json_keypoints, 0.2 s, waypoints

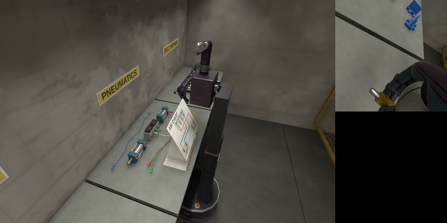R 292 -338 141, 4 26 -97, -36 -90 -25, 11, tips 12 25 105, 20 48 105, 6 49 105, -9 36 47, -18 35 43. Base. Camera -197 1148 1132, 34 -75 -56, -91 -41 0
{"arm": {"points": [288.2, -369.2, 256.6, 297.9, -324.3, 144.6, 287.0, -351.8, 136.9], "thumb": [12.0, 25.3, 105.1], "index": [19.8, 47.9, 105.3], "middle": [5.9, 48.8, 105.3], "ring": [-8.8, 35.8, 46.9], "little": [-18.1, 35.0, 43.0]}, "base": [0.0, 0.0, 0.000]}

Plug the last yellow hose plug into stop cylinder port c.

{"arm": {"points": [316.0, -322.9, 252.3, 321.3, -275.3, 141.8, 316.1, -293.8, 135.4], "thumb": [14.0, 44.4, 98.9], "index": [18.3, 39.4, 102.0], "middle": [4.9, 41.5, 101.9], "ring": [-9.0, 36.0, 46.5], "little": [-17.7, 35.0, 43.2]}}
